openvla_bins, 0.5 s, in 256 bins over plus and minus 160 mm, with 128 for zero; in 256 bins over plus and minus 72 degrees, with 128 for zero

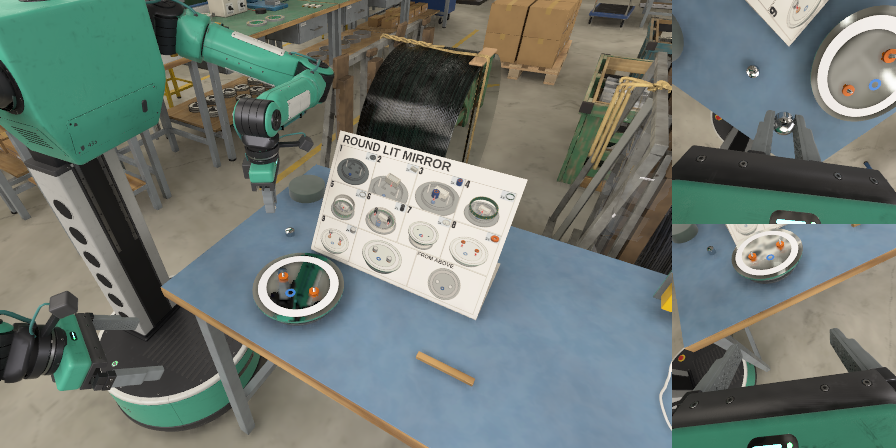R -316 200 642, 61 20 77, 63 47 -62, 110. L -148 -47 899, 2 76 65, 1 65 -76, 23. Base. Camera 686, -2 -77 -63

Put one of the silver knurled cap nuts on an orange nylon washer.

128 128 128 128 128 128 255 137 203 93 128 117 119 0 128 128 128
